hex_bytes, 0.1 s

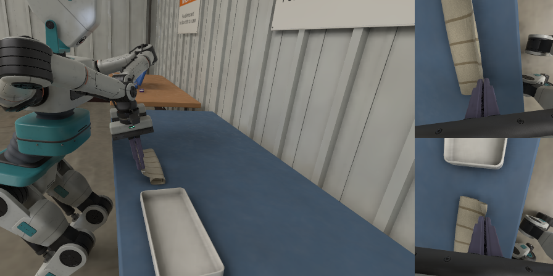R -187 407 797, 20 98 8, -92 22 -33, 2. L -249 407 967, 20 98 8, -92 22 -34, 2. Base. Camera 465, 4 33 94, 99 -11 0

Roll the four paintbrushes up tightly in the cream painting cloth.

7FF8418648137F4801FFF80384086F81A805801FFF800800800
